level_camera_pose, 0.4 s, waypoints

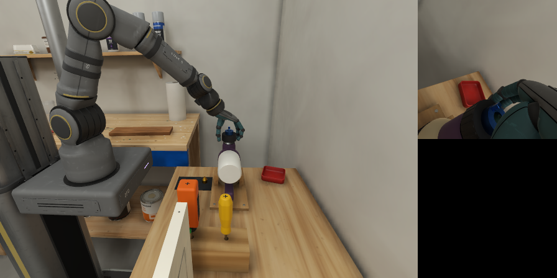R 64 283 690, -2 100 -1, 97 2 24, 56, tips 13 5 105, 18 73 105, 3 74 105. Base. Camera 486, -1 38 92, 100 2 0
R516571423498600499597502524056t500500500i500500500m500500500 B500500500

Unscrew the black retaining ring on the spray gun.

R517569423500600500575500434056
